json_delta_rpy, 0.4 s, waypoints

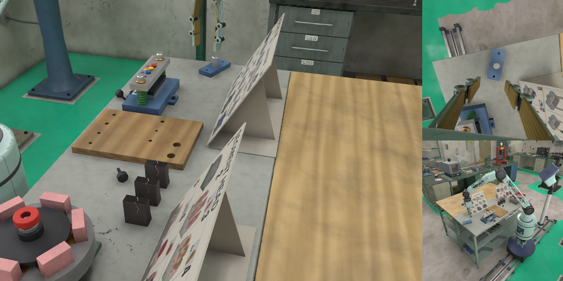R 660 -517 976, -2 2 -100, -33 -94 -1, 76. Base. Camera -727 -860 1515, 81 18 -56, 24 -97 2

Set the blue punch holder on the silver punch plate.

{"arm": {"position": {"x": 43.4, "y": -22.4, "z": -22.5}, "rotation": {"roll": -0.8, "pitch": -1.4, "yaw": -3.7}}}
